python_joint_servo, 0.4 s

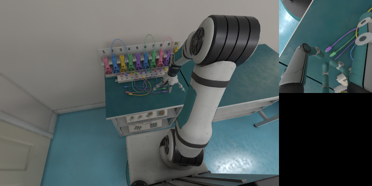R joints 16 20 121 0 39 -5, 484 -119 65, 0 0 -100, 98 -19 0, 21, tips 0 -18 132, 113 -37 129, 11 15 133, -11 15 132, -113 -37 129. Torso joints 622. Base. Head -10 56. Camera 12 174 756, 55 -10 -83, -17 -99 0
arm.servo_j([0.274, 0.347, 2.116, -0.002, 0.682, -0.081])
arm.gripper.move(0.021)
arm.move_thumb(0.000, -0.018, 0.132)
arm.move_index(0.113, -0.037, 0.129)
arm.move_middle(0.011, 0.015, 0.133)
arm.move_ring(-0.011, 0.015, 0.132)
arm.move_little(-0.113, -0.037, 0.129)
torso.move(0.622)
base.move(0.000, 0.000, 0.000)
head.move(-0.172, 0.973)

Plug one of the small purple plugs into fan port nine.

arm.servo_j([0.248, 0.433, 2.098, 0.008, 0.612, -0.169])
arm.move_thumb(0.000, -0.019, 0.133)
arm.move_index(0.112, -0.036, 0.129)
arm.move_middle(0.011, 0.016, 0.133)
arm.move_ring(-0.011, 0.015, 0.133)
arm.move_little(-0.112, -0.036, 0.129)
